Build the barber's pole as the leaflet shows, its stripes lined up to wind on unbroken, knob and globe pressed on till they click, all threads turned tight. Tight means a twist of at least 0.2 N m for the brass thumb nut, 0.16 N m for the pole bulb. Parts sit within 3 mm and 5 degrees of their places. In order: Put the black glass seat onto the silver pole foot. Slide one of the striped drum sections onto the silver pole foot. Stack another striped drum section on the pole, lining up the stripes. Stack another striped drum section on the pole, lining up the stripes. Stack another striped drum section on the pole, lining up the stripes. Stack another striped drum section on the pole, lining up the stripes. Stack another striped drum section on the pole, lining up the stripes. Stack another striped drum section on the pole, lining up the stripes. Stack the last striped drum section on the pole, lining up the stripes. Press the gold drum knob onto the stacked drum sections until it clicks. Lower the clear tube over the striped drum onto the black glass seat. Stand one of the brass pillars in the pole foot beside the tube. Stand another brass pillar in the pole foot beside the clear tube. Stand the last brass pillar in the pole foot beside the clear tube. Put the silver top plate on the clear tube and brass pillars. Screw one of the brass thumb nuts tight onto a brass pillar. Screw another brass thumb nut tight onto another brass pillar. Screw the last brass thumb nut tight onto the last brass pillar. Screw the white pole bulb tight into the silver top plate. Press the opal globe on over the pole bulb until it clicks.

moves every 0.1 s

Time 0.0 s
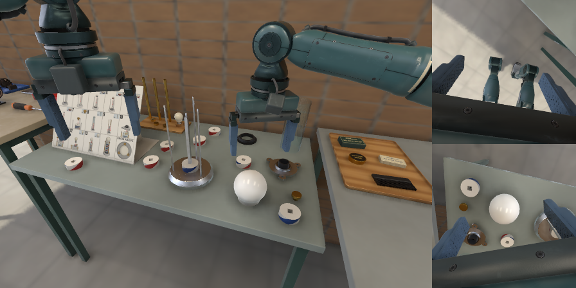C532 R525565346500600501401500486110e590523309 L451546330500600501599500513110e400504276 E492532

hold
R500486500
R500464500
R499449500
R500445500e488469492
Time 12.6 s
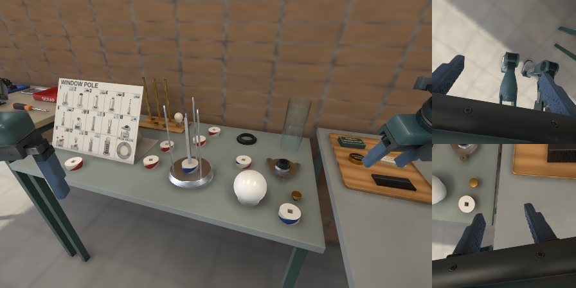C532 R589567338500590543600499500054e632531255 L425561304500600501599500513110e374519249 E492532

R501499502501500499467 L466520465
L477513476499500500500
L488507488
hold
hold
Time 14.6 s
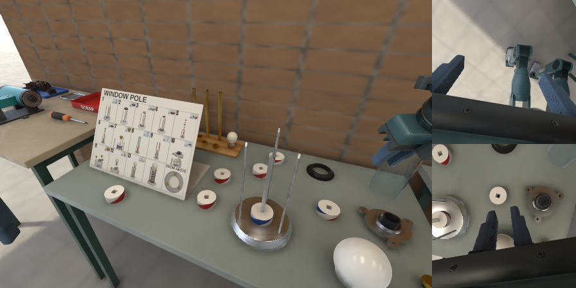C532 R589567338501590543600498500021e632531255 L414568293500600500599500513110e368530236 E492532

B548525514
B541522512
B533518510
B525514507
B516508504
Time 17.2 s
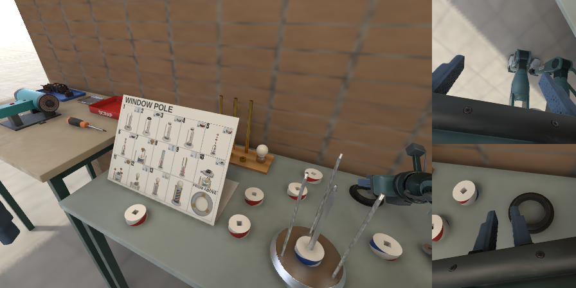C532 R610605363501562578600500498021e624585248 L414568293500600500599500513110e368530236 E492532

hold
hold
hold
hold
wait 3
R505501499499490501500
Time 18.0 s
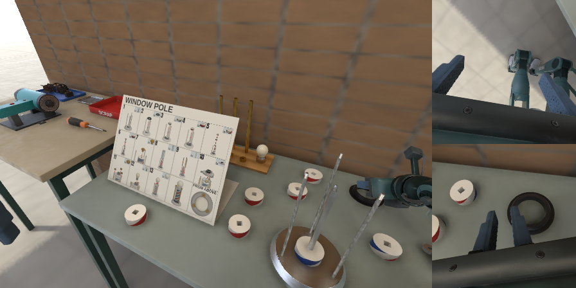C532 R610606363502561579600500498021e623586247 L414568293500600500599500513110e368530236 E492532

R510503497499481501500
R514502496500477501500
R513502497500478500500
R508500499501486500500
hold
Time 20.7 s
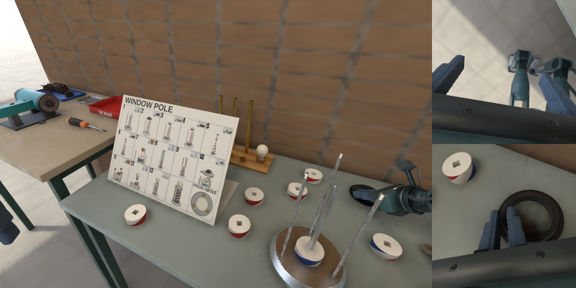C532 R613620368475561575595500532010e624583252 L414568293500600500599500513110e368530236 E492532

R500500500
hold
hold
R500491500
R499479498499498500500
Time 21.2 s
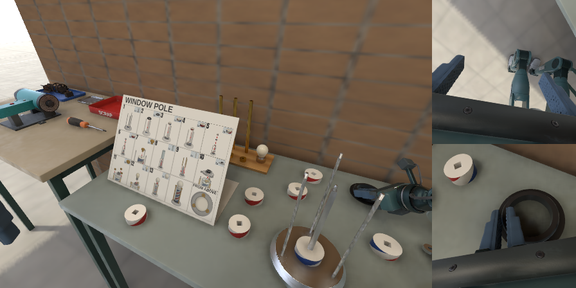C532 R613618368474562574595500533009e624583252 L414568293500600500599500513110e368530236 E492532

R493465492497492499500
R487456484494486497500
R481450477493480496500e512471501
R478448473492477496500e509473504
R477449471492475497500e508472507
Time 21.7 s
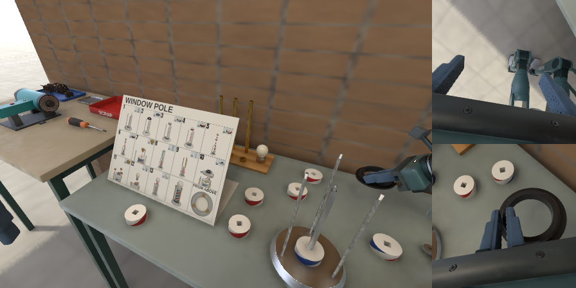C532 R605594358458571556580500560009e630570252 L414568293500600500599500513110e368530236 E492532

R477449471493474498500
R477448470494473499500
R478447471494474500500
R479448470495474501500
R479448470495474503500
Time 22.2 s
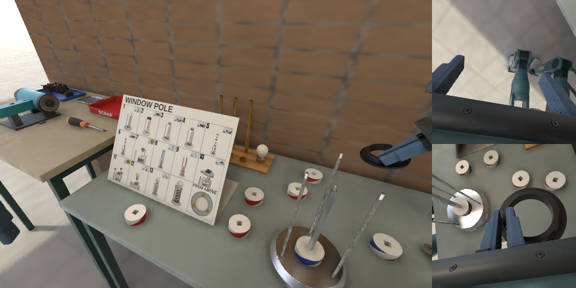C532 R593567342440576524544507590009e633548257 L414568293500600500599500513110e368530236 E492532

R478448469496474504500
R476449467496474505500
R472459461496472507500
R468469455496472509500
R465481450497473510500
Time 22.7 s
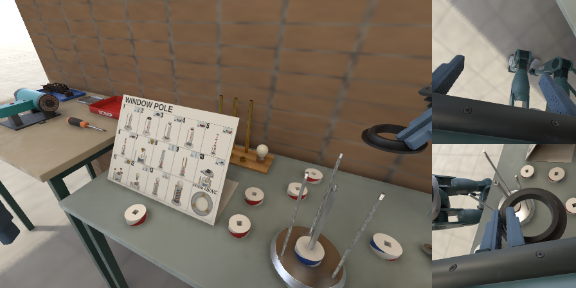C532 R578545321429569486495515599009e631526258 L414568293500600500599500513110e368530236 E492532

R465491449497475510500
R471497459498481508500
R480499472498487506500
R490499485
R497500495
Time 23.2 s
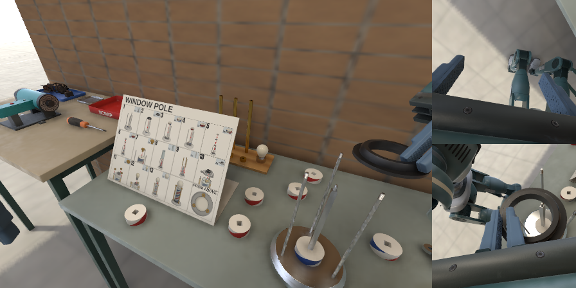C532 R567543305429561465468516593009e632531257 L414568293500600500599500513110e368530236 E492532

hold
hold
R489504503502499501500
R477508506503499501500
R470517507504499500500
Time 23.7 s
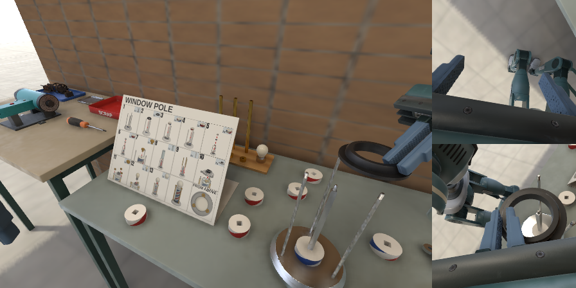C532 R561546307429561466467513593009e631528258 L414568293500600500599500513110e368530236 E492532

R470527507504499500500
R481540505502499501500
R492549503
R499553502
R500552501
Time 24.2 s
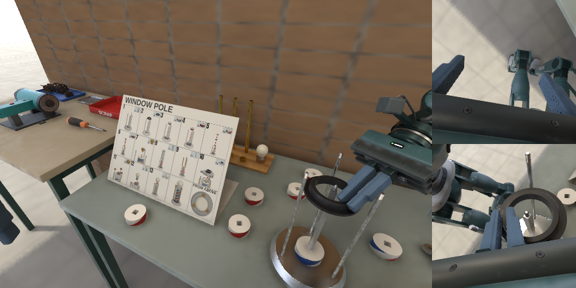C532 R554569309428561467466511593009e630528262 L414568293500600500599500513110e368530236 E492532

R500551501
R500552500
R500553501
R500550501
R500539501
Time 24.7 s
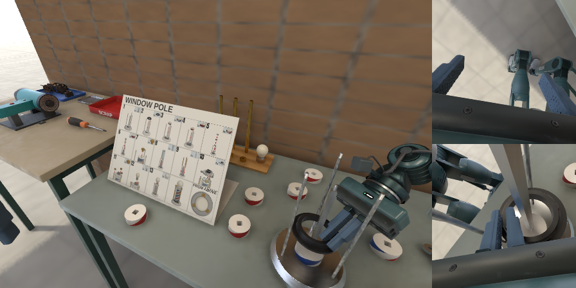C532 R554596309428561466466511593009e629531268 L414568293500600500599500513110e368530236 E492532

R500527501
R500514500
hold
hold
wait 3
R500499501
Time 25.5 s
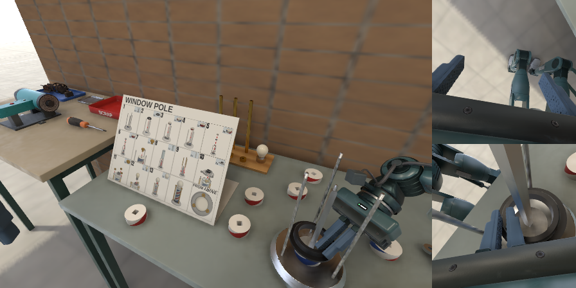C532 R554601309428562467466511593009e627531272 L414568293500600500599500513110e368530236 E492532

hold
R500499500
hold
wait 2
R500502500
R501505499
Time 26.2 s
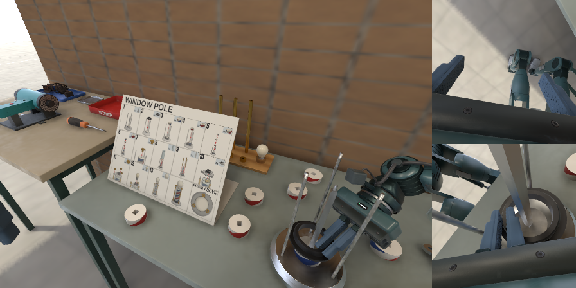C532 R554601309428562467466511593009e627531272 L414568293500600500599500513110e368530236 E492532

R501506499501500499500
R501506499
R500505499
R501506499
R501506500
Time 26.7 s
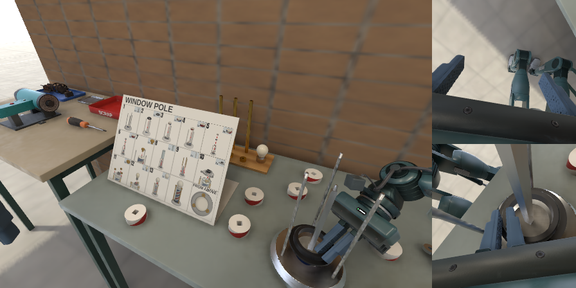C532 R554604309429563467466510594009e627532272 L414568293500600500599500513110e368530236 E492532

R500506500
R500505500
R500506500
R500506500
R500506500
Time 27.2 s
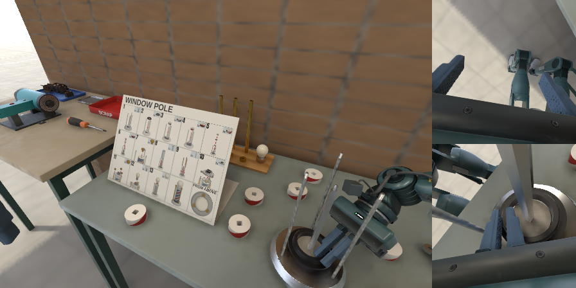C532 R554608309429562467466510594009e627532274 L414568293500600500599500513110e368530236 E492532

R500504500
hold
R500501500
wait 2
R500501500500500500506
hold
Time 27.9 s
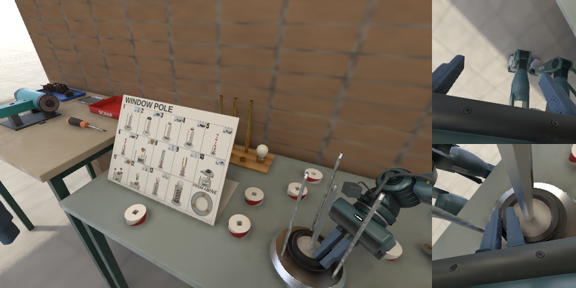C532 R554609309429562467466510593011e626532274 L414568293500600500599500513110e368530236 E492532

hold
hold
R505497502
R515488507
R523479511
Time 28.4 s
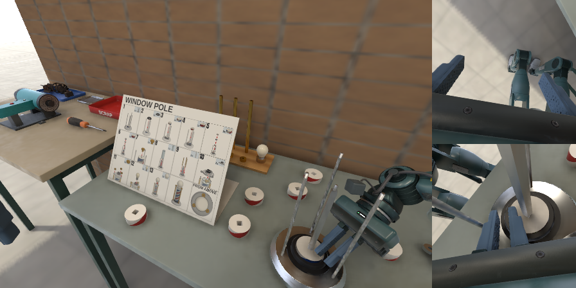C532 R557606310429562468466510594015e627532273 L414568293500600500599500513110e368530236 E492532

R527477512
R527477512
R526477512
R521481510
R511490505
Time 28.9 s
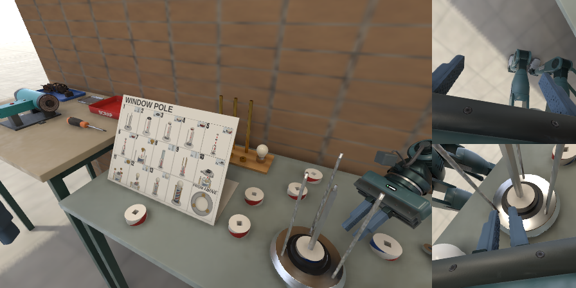C532 R570595316429562468466510594015e629533267 L414568293500600500599500513110e368530236 E492532

hold
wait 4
R500501500
hold
hold
hold
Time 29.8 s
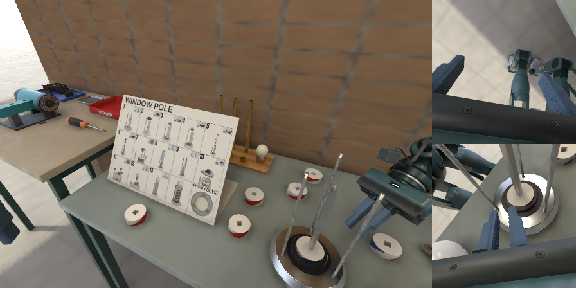C532 R571594317429562467466510594015e629533267 L414568293500600500599500513110e368530236 E492532

R507501502500501492540
R516503504501503483540
R524504506502504475540
R530505508503505470540
R533505509504506467540
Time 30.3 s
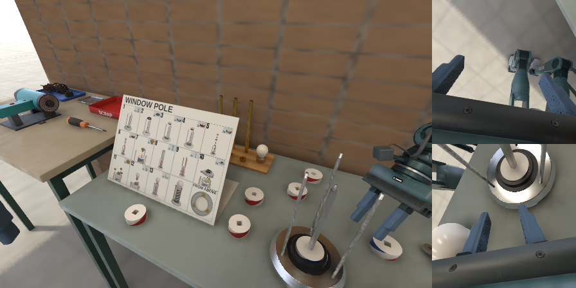C532 R580596319452583473476518596046e628527266 L414568293500600500599500513110e368530236 E492532

R533505508506507467532
R532508508507507467500
R530512508508507467500
R527517507509508468500
R524519507511507470500
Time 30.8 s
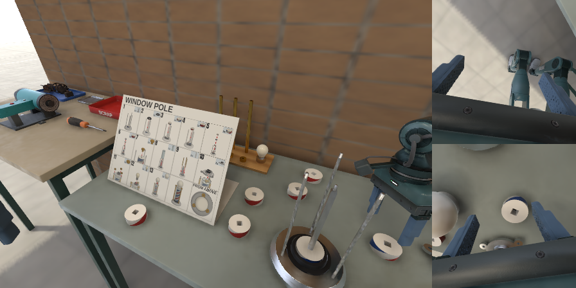C532 R597601323506599488500512599078e621511270 L414568293500600500599500513110e368530236 E492532

R519515505509506476500
R513510503507504484500
R506505502504502492500
R502502501
hold
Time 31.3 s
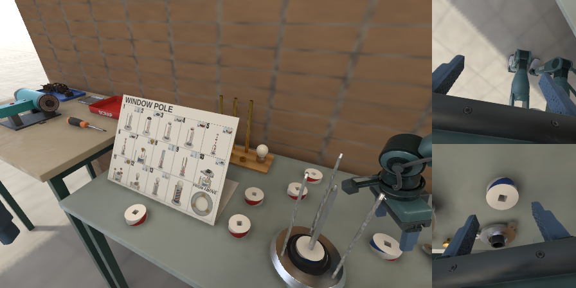C532 R603606325531595497508500600078e613505277 L414568293500600500599500513110e368530236 E492532

hold
R503514499501498500500
R506526498502496501497
R506529498501496501500
R504525499501498501497
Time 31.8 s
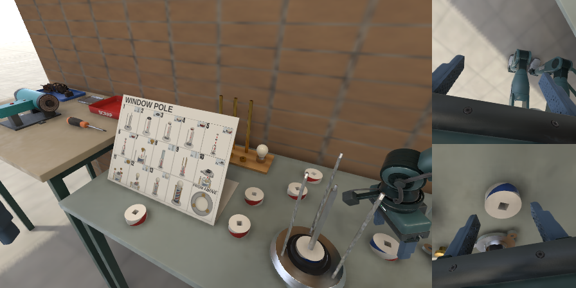C532 R605615324530595500504499600075e614509279 L414568293500600500599500513110e368530236 E492532

R503522500
R504520500500500500497
R502512500
R500504500
hold
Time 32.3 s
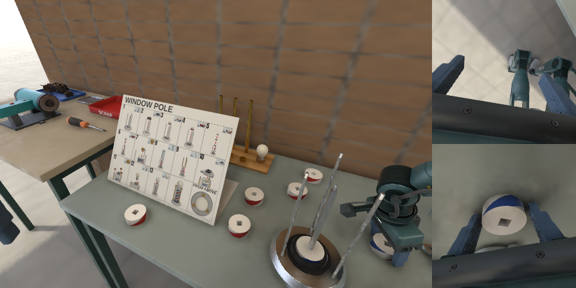C532 R606623324530595500503499600069e615513283 L414568293500600500599500513110e368530236 E492532

R500500500500500500497
R500500500500500500496
hold
R500500500500500500497
hold
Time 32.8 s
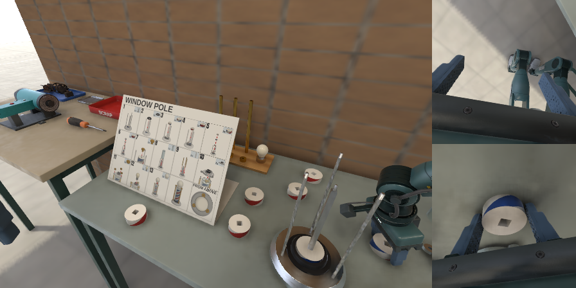C532 R606623324530595500503499600062e615513283 L414568293500600500599500513110e368530236 E492532

R500500500500500500497
hold
R500500500500500500497
hold
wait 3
R500490500
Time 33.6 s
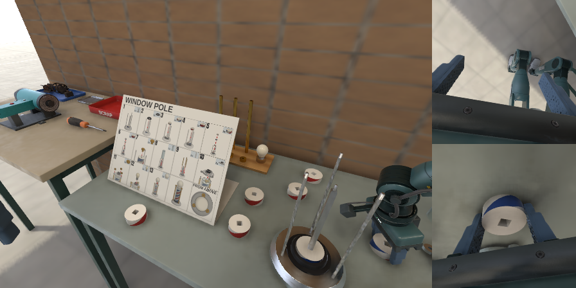C532 R606623324530595500503499600057e615513283 L414568293500600500599500513110e368530236 E492532

R499478500501503501500
R493464500505517503500
R486456499509532506500
R481452498510542508500
R480452498510547510500
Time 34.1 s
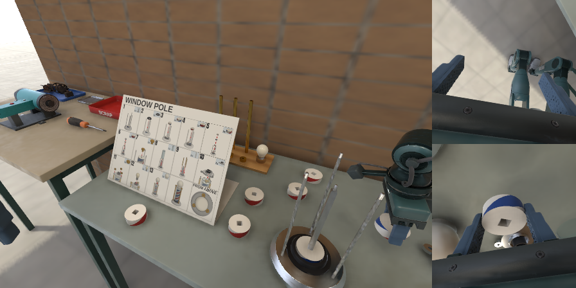C532 R600601324520598500551489586057e617505271 L414568293500600500599500513110e368530236 E492532

R480453498508549510500
R479454498506549510500e494480479
R479453499504550509500
R479453499503550509500
R479452499501550509500e495488482
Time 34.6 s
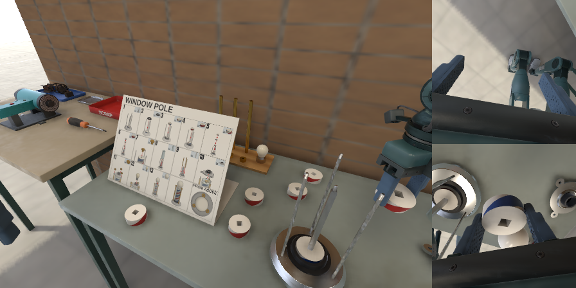C532 R589576323502600500599498511057e614495259 L414568293500600500599500513110e368530236 E492532

R479453498499549509500e497492484
R480454498497550509500e497494487
R479454498496550509500e499496490
R475458498494550509500e501499495
R470465498492550510500e499498499
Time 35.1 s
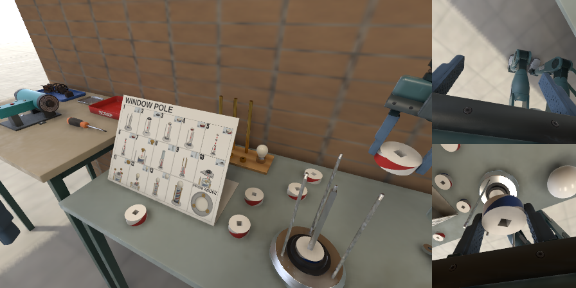C532 R576553322483599499568511428057e613492253 L414568293500600500599500513110e368530236 E492532

R462478497490549510500e497498503
R457488496489547509500e497499506
R462496496489538507500e498500508
R472499497492526505500e499501507
R486500499496514503500e500501504
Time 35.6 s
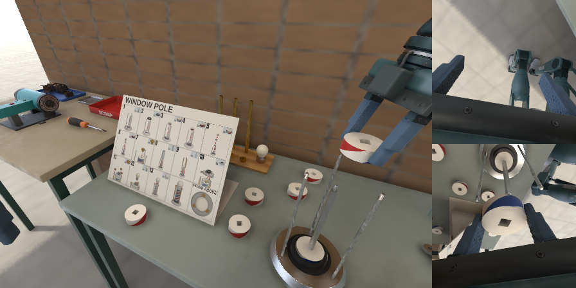C532 R558548320470595499508501400057e611491255 L414568293500600500599500513110e368530236 E492532

R495501500
R500501500
hold
R499501499
R493507496500499500500
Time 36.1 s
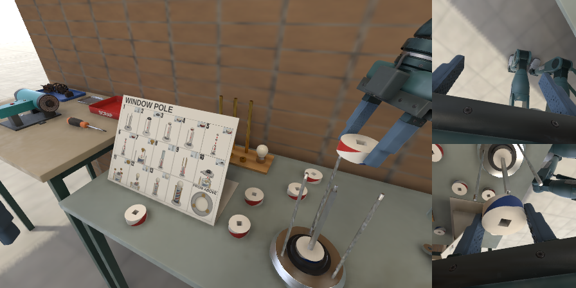C532 R557548320469595499506501400057e611492255 L414568293500600500599500513110e368530236 E492532

R487515492
R488528492499499500500
R492538495
R496535498
R499525499
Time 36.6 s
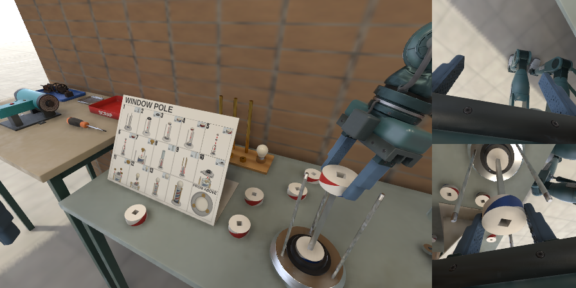C532 R553564317469595497507499400057e611492259 L414568293500600500599500513110e368530236 E492532

R500518499
R500514500
R500510500
R500507500
R500504500
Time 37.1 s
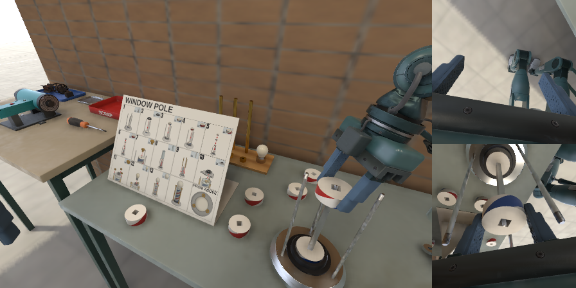C532 R553570317469595497507500400057e612494261 L414568293500600500599500513110e368530236 E492532

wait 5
R500499499
hold
hold
R500503499500500499500
R500507499500500500500
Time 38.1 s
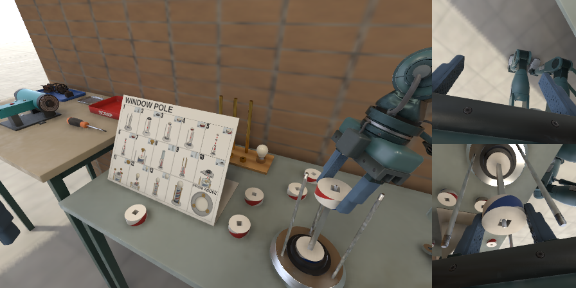C532 R553570317470595498507500400057e612493261 L414568293500600500599500513110e368530236 E492532

R499507499499500506500
R499504499499500513500
R498502499499500517500e529536494
R498501498498500518500
R498500498498500519500
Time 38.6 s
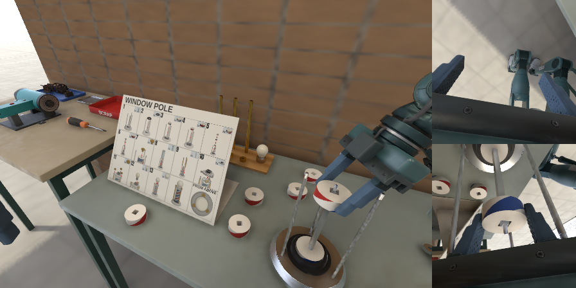C532 R552571317447585496507500400058e622506259 L414568293500600500599500513110e368530236 E492532

R499500498498500519500
R499500499498500519500
R498501498499500518500
R498506498499500512500
R499514498
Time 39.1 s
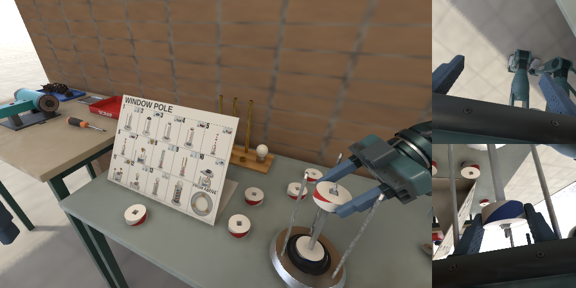C532 R552573317426567495506500400058e631526256 L414568293500600500599500513110e368530236 E492532

R499525498
R499532498
R499536498
R499537498
R499537498
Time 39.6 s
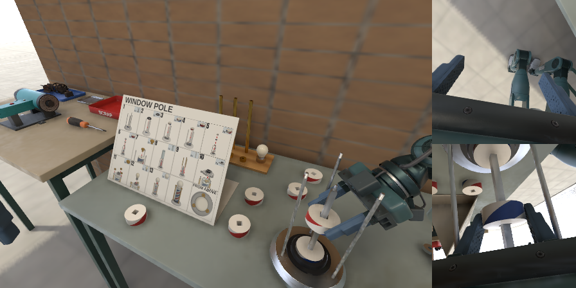C532 R552589317426567495506500400057e632533258 L414568293500600500599500513110e368530236 E492532

R499537498
R499537498
R499535497
R499530497
R499522497
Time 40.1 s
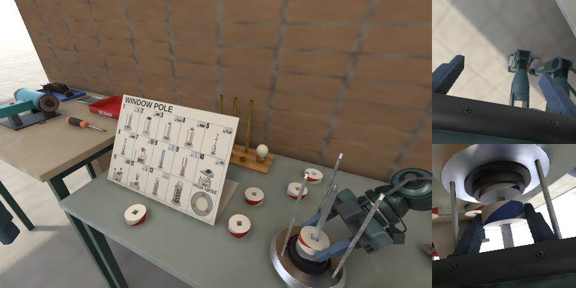C532 R552606317426567496506500400057e631536264 L414568293500600500599500513110e368530236 E492532

R499515497499499501500
R499509497
R499505497
hold
hold
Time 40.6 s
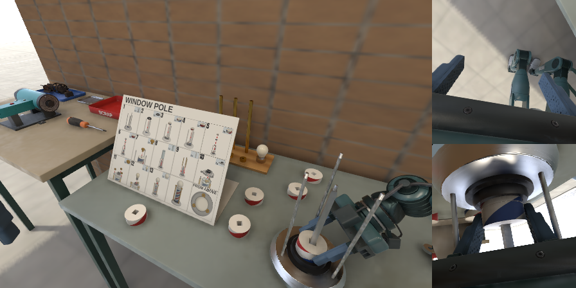C532 R552609317425566495506500400057e630536266 L414568293500600500599500513110e368530236 E492532

R500500500500500500500
hold
hold
hold
R500500500500500500507
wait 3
R501499500
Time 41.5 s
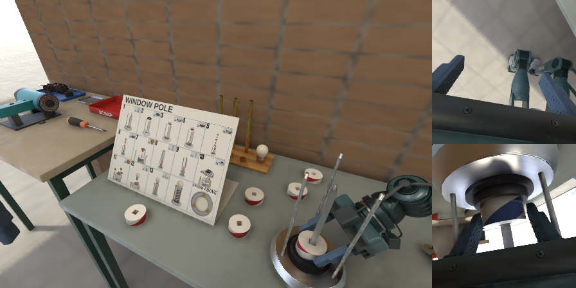C532 R552609317425566496506500400064e630536266 L414568293500600500599500513110e368530236 E492532

R509492500
R519484499499499500500e512533469
R524478500e510562460
R527478501e504561465
R528477502e499538479
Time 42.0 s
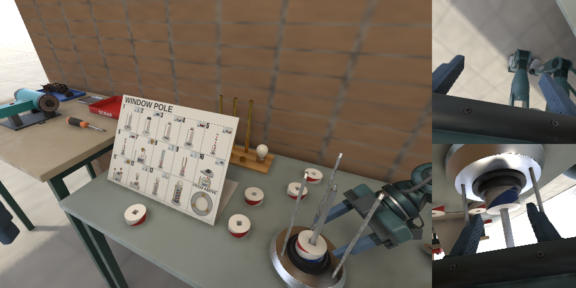C532 R561601318425566495507500400064e633555253 L414568293500600500599500513110e368530236 E492532

R529477501e498520488
R520483501e499509494
R509492500e500502497
Re500499500
hold
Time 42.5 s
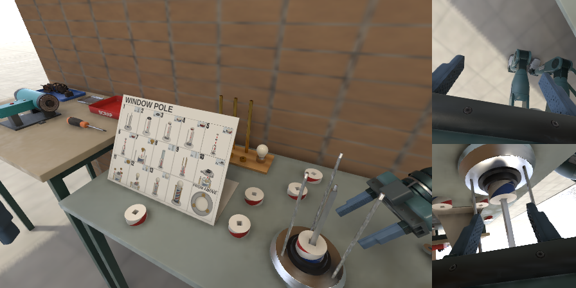C532 R569594318425566494507500400064e633561249 L414568293500600500599500513110e368530236 E492532

R500500500500500500514
R506500505507497499500
R514500511515493499500
R523500518525487498500
R530501522533482497500
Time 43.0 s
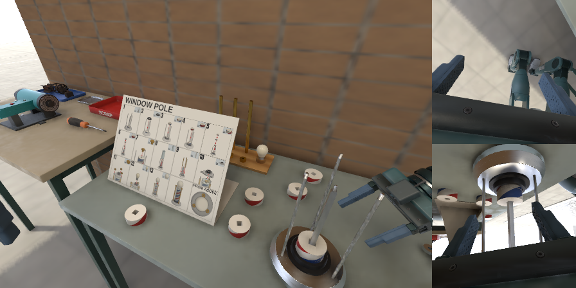C532 R575594322426568501517520404078e632563249 L414568293500600500599500513110e368530236 E492532

R534501525537480495500
R534501526538479493500
R535500527538479491500
R535500526537479489500e499503504
R529501522531482489500
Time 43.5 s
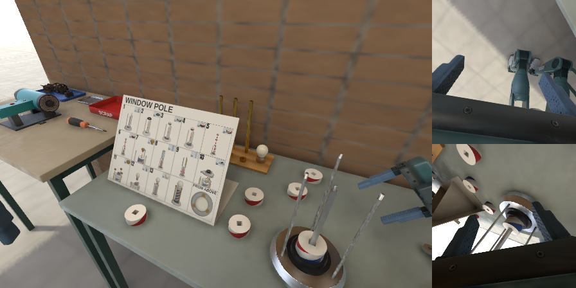C532 R593594336432570521554568449078e631568250 L414568293500600500599500513110e368530236 E492532

R521500516523487491500
R512500509513492495500
R505500504
hold
hold
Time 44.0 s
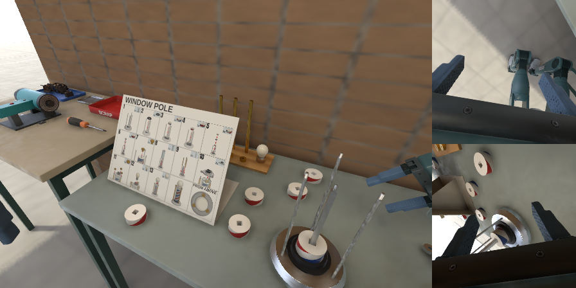C532 R599594340434570528565571473078e631568251 L414568293500600500599500513110e368530236 E492532

hold
hold
hold
R499500500
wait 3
R500497500e500497500 L500497500e500496500
R500490500e500490500 L500489500e500489500
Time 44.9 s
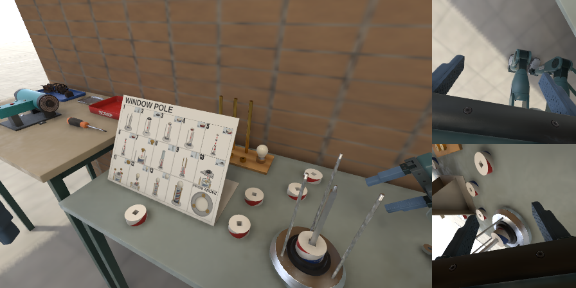C532 R599594340434570528565571472078e631568251 L414568293500600500599500513110e368531236 E492532

R500481500e500482500 L500481500e500482500
R500476500e500478500 L500476500e500478501
R500475500e500477500 L500476500e500477501
R500479500e500478500 L500479500e500478500
R500486500e500483499 L500486500e500482499
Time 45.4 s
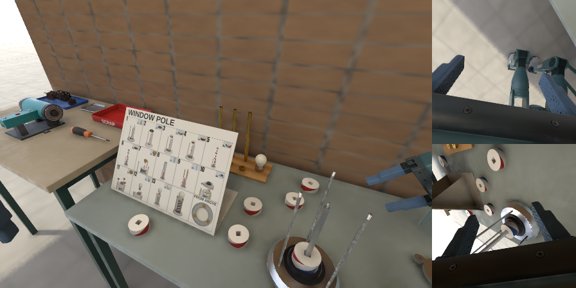C532 R599593340434570528565571473078e631569251 L414567293500600500599500513110e368531236 E492532

hold
L500499500
hold
hold
hold
B499499502
